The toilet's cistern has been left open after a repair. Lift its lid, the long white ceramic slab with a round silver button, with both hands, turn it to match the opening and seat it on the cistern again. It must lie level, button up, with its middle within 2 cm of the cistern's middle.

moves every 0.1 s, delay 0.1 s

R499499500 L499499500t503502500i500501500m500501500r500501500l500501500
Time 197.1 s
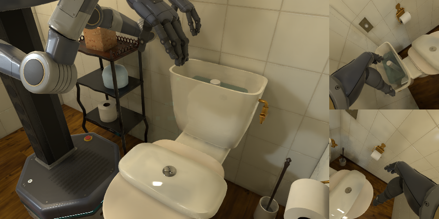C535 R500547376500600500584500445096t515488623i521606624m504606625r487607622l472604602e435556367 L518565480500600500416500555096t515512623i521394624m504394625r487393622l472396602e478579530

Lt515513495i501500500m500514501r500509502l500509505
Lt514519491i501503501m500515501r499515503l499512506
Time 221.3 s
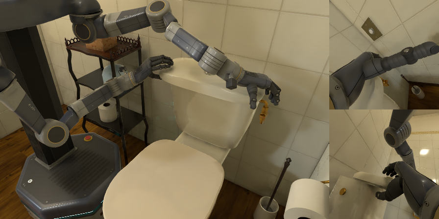C535 R503602469595524520527404488071t515504624i521590625m504591625r487594622l472591608e400632401 L581605404538592501408538497068t622499531i521414626m504418626r488419622l473425609e496549468

R484500471r500498500 L476497473501485497500
R481501466500499500500r500498500 L475500474501485497500
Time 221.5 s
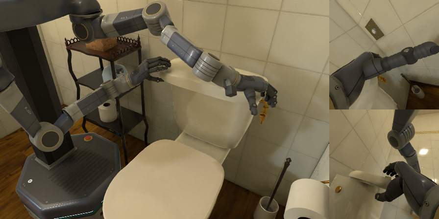C535 R499603463595524520527404488073t515502624i521591625m504591625r488592622l473591608e394634398 L576604398540591506410541486068t622499531i521414626m504418626r488419622l473425609e493551459

R482503467 L474500479501485497500
R484506472501500502500 L472501484501485498500
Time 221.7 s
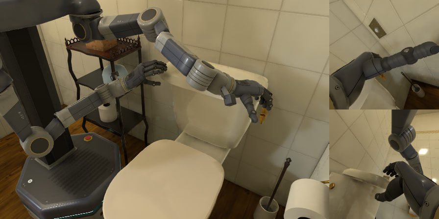C535 R496603457595524521527405488073t515502624i521591625m504591625r488592622l473591608e389636396 L572604394541591510412542479068t622499531i521414626m504418626r488419622l473425609e491552454

R489511481503500504500 L472502495500487498500
R495515488504500505500 L472504505500489499500e494498490
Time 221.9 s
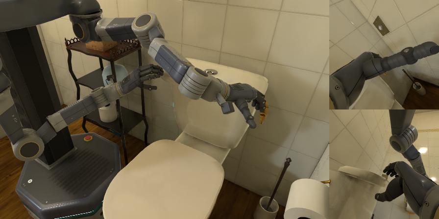C535 R493605451594526521529405487073t515502624i521591625m504591625r488592622l473591608e381637395 L566605391541590514415543469068t622499531i521414626m504418626r488419622l473425609e487555446

R500517495504500505500 L475503513501490499500
R501516500503500505500 L478504515501491499500
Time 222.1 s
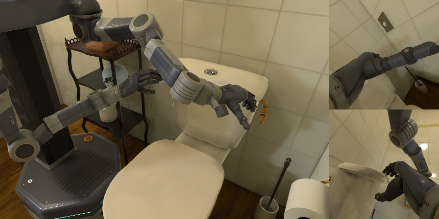C535 R493610449593530523534407483073t515502624i521591625m504591625r488592622l473591608e377639395 L559606394541589519420545461068t622499531i521414626m504418626r488419622l473425609e486553445

R503512506502500504500 L487503516501494500500
R505506510501500503500 L496501515500497501500
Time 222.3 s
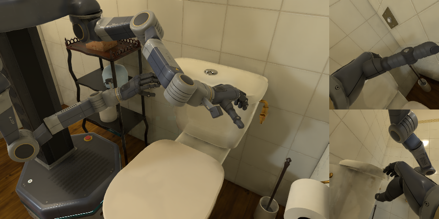C535 R493612449592532523536409482073t515502624i521591625m504591625r488592622l473591608e377639395 L556607397540589521422546458068t622499531i521414626m504418626r488419622l473425609e486553445

R507502513 L502500515
R507500515500501500500 L506500516
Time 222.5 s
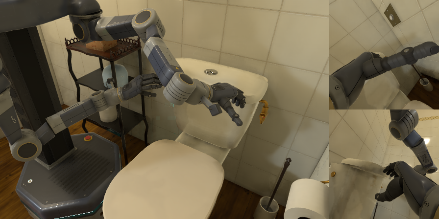C535 R494613452591533523538409481073t515502624i521591625m504591625r488592622l473591608e379638395 L556607400540589521422545456068t622499531i521414626m504418626r488419622l473425609e488552448

R507499516 L507500515
R508500518 L507499515
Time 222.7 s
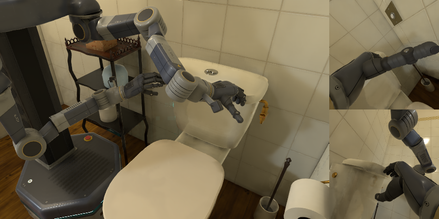C535 R496613456592532522537409480073t515502624i519590625m504591625r488591622l473591608e385637396 L557607403539589521422545457068t622499531i521414626m504418626r488421621l473425609e490551452

R509500517i502501501 L508499517r498497500
R509500518 L509500518r497493500
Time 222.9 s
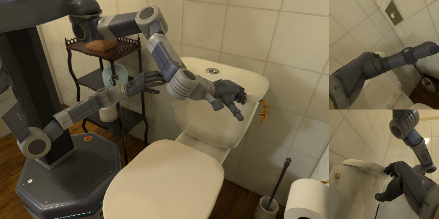C535 R498613459592532522537409480073t515502624i519591625m504591625r488591622l473591608e388636397 L559607406540589521422545457068t622499531i521414626m504418626r489423621l473425609e491550454

R509500518i503500501 L509500520r495490500e505495513
R508500518i503500500 L509499520r494488500e504493513
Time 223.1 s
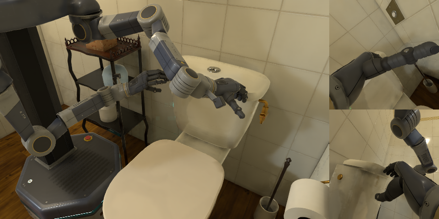C535 R500613462592533523537409480073t515502624i520591626m504591625r488591622l473591608e392635398 L561607409539589521422545457068t622499531i521414626m504418626r488420621l473425609e492549457

R507500517 L508499518500500500500r494488500
R507500515 L508499517r497491500
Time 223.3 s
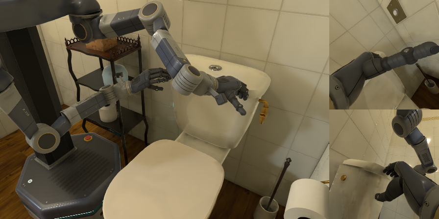C535 R501613465592533523537409480073t515502624i521591626m504591625r488591622l473591608e394634399 L562607412539589521422545457068t622499531i521414626m504417626r485416622l473425609e493548459

R506500513 L507499514r500496501
R505500510 L505499512r503501501
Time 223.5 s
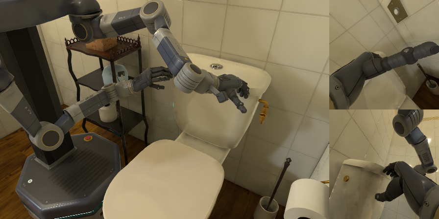C535 R503613468592533522537409480073t515502624i521591625m504591625r488591622l473591608e398632401 L564607415540589522422545457068t622499531i521414626m504417626r485413622l473425609e494548462

R503500506i501499500 Lr504504500
L502500504r502502500
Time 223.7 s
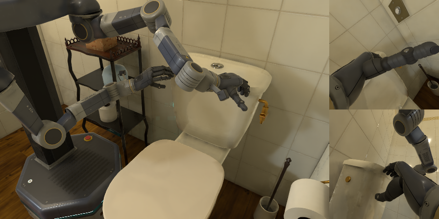C535 R504613469592533522537409480073t515502624i521591625m504591625r488591622l473591608e399632402 L564606417540589522422545457068t622499531i521414626m504418626r488416622l473425609e494547463

R500500502 L501501502r501501500
Lr501500500
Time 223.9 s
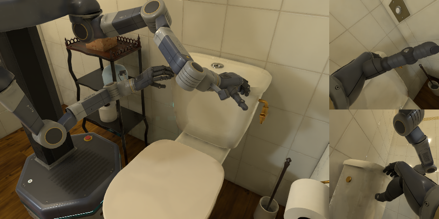C535 R504613469592533522537409480073t515502624i521591625m504591625r488591622l473591608e399632402 L565607417540589522422545457068t622499531i521414626m504418626r489418622l473425609e494547463

R499500500t500496500i501503500m500504500r500504500l500503499 L499500500r501501500
R495501494t500490500i501507501m500510500r500510500l499508497e496502493 L495498493r502501500
R490501485i501508501l499508497 L489496484r502502500
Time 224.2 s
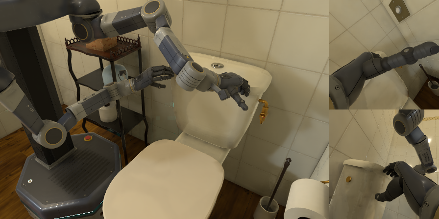C535 R504614469592533523537409480077t515500624i522593625m504593625r487593622l473592608e398632401 L564607417539589522422545457068t622499531i521414626m504417626r490418622l473425609e494548462

R483501475i499507500l499507497 L482493474
R478502468 L478491468
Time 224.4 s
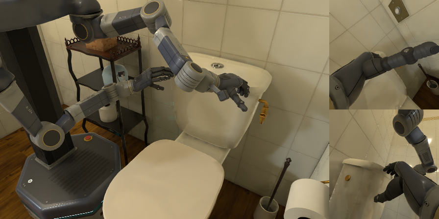C535 R501614465592533523538409481091t515493624i522600626m504600625r487601622l472598605e393635398 L562606413539589521422545457068t622499531i521414626m504417626r491419622l473425609e492548459

R477503465m500501500 L477491466e487502471
R478503467 L477492467e485502471
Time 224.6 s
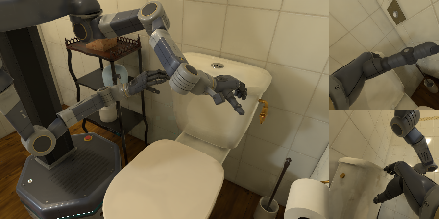C535 R497615460592533523538409481093t515492624i522601626m504601625r487601622l472600605e388636396 L558605407539589521422545457068t622499531i521414626m504417626r491420622l473425609e491549456

R482503474 L481493473
R487502481 L486495481
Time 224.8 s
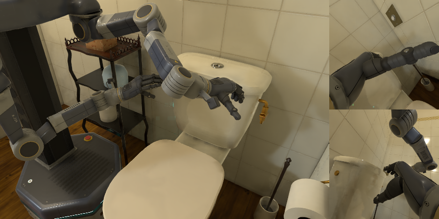C535 R492615452592533523538409481094t515492624i521601626m504601625r487601622l472601604e378638395 L553603399539589522422545457068t622499531i521414626m504417626r491420622l473425609e488549449

R493501490 L493497491
R497500497500501500500 L498499497
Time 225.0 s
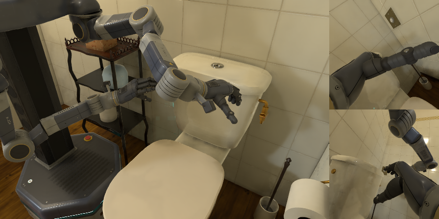C535 R489616447592533523538409481094t515492624i521601626m504601625r487601622l472601604e370639395 L550602394539589522422545457068t622499531i521414626m504417626r491420622l473425609e486550445

hold
hold
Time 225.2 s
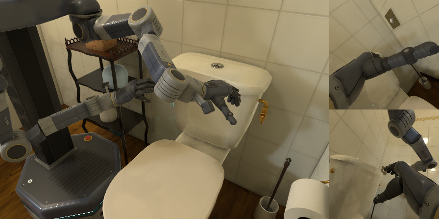C535 R489616447592533522538409481094t515492624i521601626m504601625r487601622l472601604e370639395 L550602394539589522422545457068t622499531i521414626m504417626r491420622l473425609e485550445

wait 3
L500499501
hold
